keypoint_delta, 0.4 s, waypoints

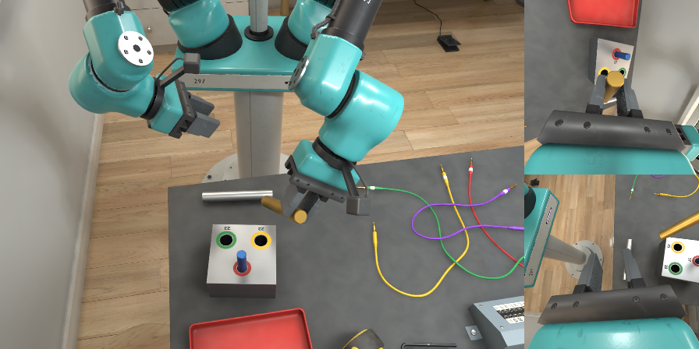R -99 518 553, 75 63 23, 30 0 -96, 35. L 57 546 379, -47 83 -31, -88 -48 4, 21. Camera 732, 0 77 63, 100 0 0

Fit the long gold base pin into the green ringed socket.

L464489513496487483457463469
